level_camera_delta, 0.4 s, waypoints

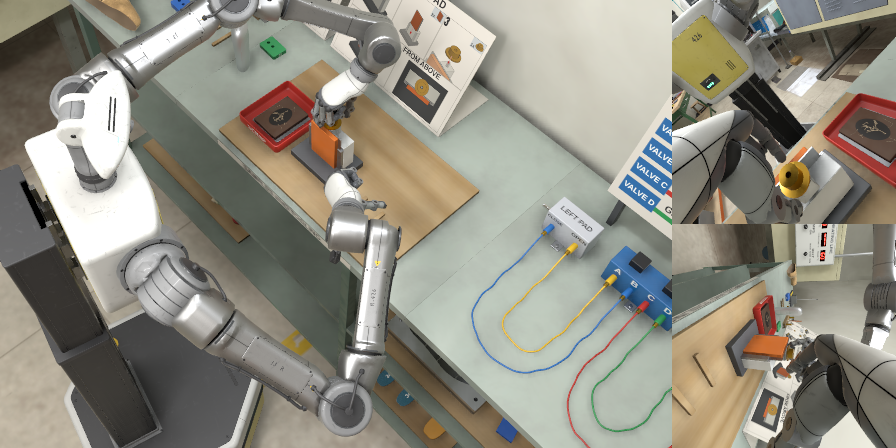R 81 1485 994, 57 61 55, -66 -6 75, 70, tips 9 -8 134, 17 109 135, 7 47 80, -11 44 71. L 21 1505 1210, 0 100 0, 89 0 46, 32, tips 13 -17 134, 16 -84 135, 7 -47 80, -11 -43 71. Base. Camera 1677, 2 85 52, 100 -2 0

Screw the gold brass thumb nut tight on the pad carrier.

R500499500500500500501t500500499i500502500m500500500r500500500 L498499500500395500494t501496500i500505500m500500499r500500499 B499500500
